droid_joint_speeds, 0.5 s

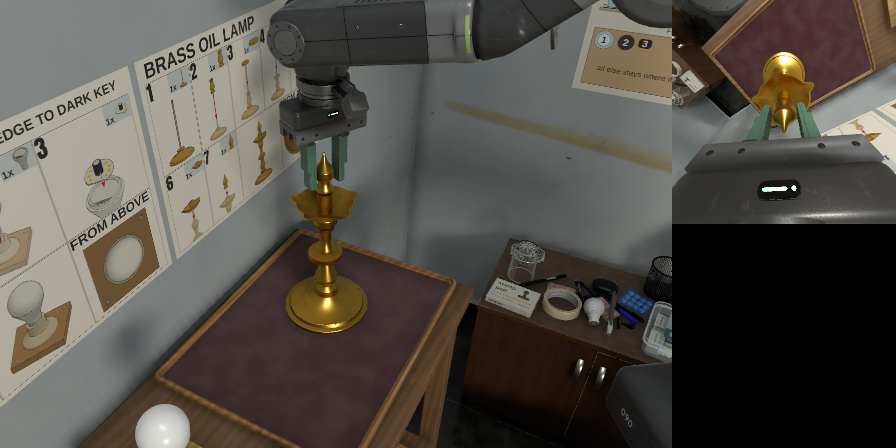R joints 29 43 57 0 80 34, 556 -349 263, 0 0 -100, 89 45 0, 36. Torso joints 415. Camera 615 351 693, -9 -80 -59, -99 11 0

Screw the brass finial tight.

[0.00, 0.00, 0.00, 0.00, 0.01, -2.09, 0.67, 0.000]
